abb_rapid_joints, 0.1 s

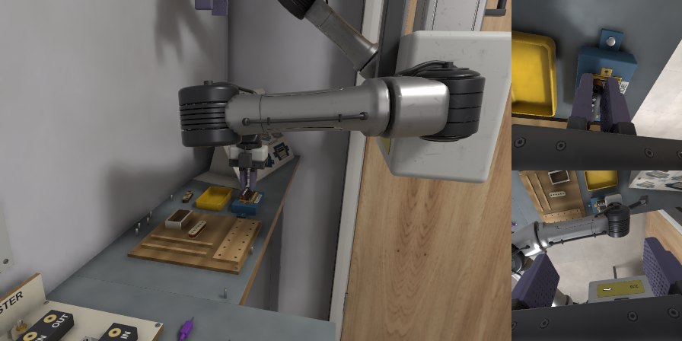R joints 129 4 -94 62 -55 106 -118, 500 30 487, 0 0 -100, 0 -100 0, 94. L joints 86 16 -100 108 83 -80 3, 418 -16 55, -1 0 -100, -100 1 1, 13. Torso joints 310. Base. Camera 211 849 381, 20 -93 -31, -97 -22 3
T_ROB_R: MoveAbsJ [128.7,4.1,-93.8,62.4,-54.5,106.4,-117.7], vmax, fine, tool0;
T_ROB_R: g_MoveTo 94.0;
T_ROB_L: MoveAbsJ [85.9,15.7,-100.2,108.1,83.1,-80.4,2.8], vmax, fine, tool0;
T_ROB_L: g_MoveTo 12.6;
Set_torso [309.6];
Set_base [0.0,0.0,0.0];

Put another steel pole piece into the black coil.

T_ROB_L: g_MoveTo 14.9;
